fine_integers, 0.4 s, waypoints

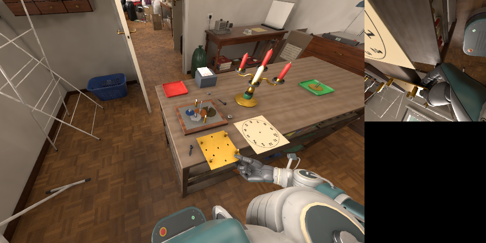R 248 -321 855, 75 62 24, 15 18 -97, 0, tips 15 42 123, 24 53 125, 6 54 124, -10 43 56, -22 42 51. Base. Head -20 50. Camera 122 -31 1355, 60 -22 -77, -34 -94 0
24765,-32139,85516,-12238,6110,-7042,0,1514,4155,12336,2409,5278,12525,613,5394,12410,-999,4323,5555,-2198,4227,5081,0,0,0,-3479,8737

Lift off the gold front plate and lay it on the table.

24735,-32161,85103,-12162,6036,-7193,38,1716,5554,11836,2209,4479,12225,613,4795,12110,-1012,4351,5544,-2123,4129,5165,3,4,10,-3475,8731
